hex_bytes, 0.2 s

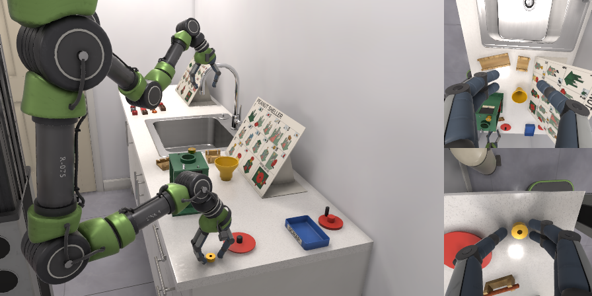R -9 689 847, -7 100 -3, -92 -7 -37, 35, tips 0 -26 146, 12 26 146, -12 26 147. L -62 377 1562, 0 100 0, 96 0 28, 62, tips 0 40 146, 12 -39 147, -12 -39 147. Base. Camera 709, 1 39 92, 100 -3 0

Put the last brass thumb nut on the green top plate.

8008008008098047F2B81800800800800800800800800800800800800800800800816800800800800800800800800800800800800
